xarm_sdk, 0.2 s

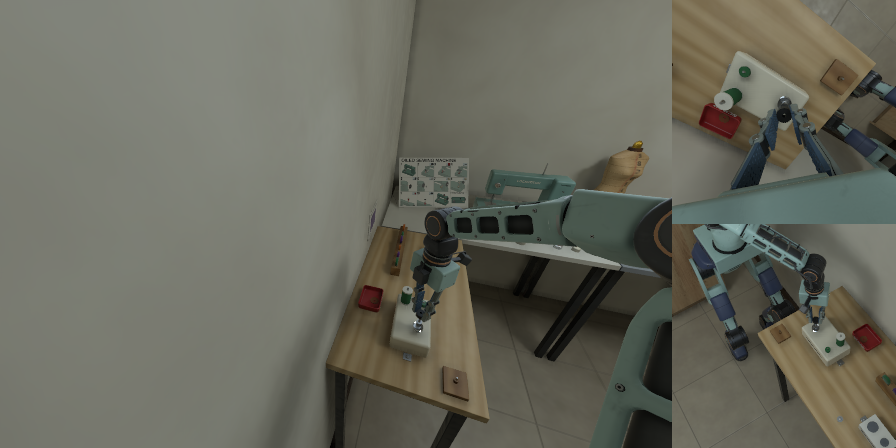R 526 90 144, 1 1 -100, -68 -73 -1, 23. Camera 5 164 703, 81 28 -52, 32 -95 0
arm.set_servo_cartesian([525.8, 90.2, 144.4, -179.4, -0.2, -43.2])
arm.set_gripper_position(144)

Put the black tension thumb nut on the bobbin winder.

arm.set_servo_cartesian([524.8, 89.0, 139.1, -179.5, -0.1, -32.6])
arm.set_gripper_position(109)
